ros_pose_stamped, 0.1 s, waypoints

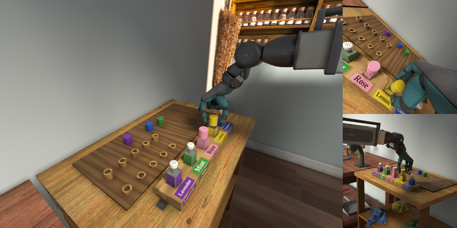R 628 -60 96, -16 0 -99, 99 -3 -16, 42, tips 15 19 122, 24 76 123, 6 76 123, -9 31 78, -18 32 70. Camera 498 428 367, 47 -75 -46, -85 -52 -2
pose: {position: {x: 0.6283, y: -0.0602, z: 0.0956}, orientation: {x: -0.717, y: -0.693, z: 0.059, w: 0.058}}
gripper: {position: 0.0421}
thumb: {thumb_x: 0.0149, thumb_y: 0.0187, thumb_z: 0.1220}
index: {index_x: 0.0240, index_y: 0.0757, index_z: 0.1232}
middle: {middle_x: 0.0062, middle_y: 0.0760, middle_z: 0.1226}
ring: {ring_x: -0.0085, ring_y: 0.0314, ring_z: 0.0781}
little: {little_x: -0.0183, little_y: 0.0320, little_z: 0.0701}

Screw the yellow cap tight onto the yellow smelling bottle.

pose: {position: {x: 0.6287, y: -0.0594, z: 0.0974}, orientation: {x: -0.436, y: -0.897, z: 0.065, w: 0.037}}
gripper: {position: 0.0432}
thumb: {thumb_x: 0.0149, thumb_y: 0.0185, thumb_z: 0.1216}
index: {index_x: 0.0240, index_y: 0.0755, index_z: 0.1232}
middle: {middle_x: 0.0062, middle_y: 0.0762, middle_z: 0.1226}
ring: {ring_x: -0.0087, ring_y: 0.0308, ring_z: 0.0771}
little: {little_x: -0.0181, little_y: 0.0324, little_z: 0.0698}
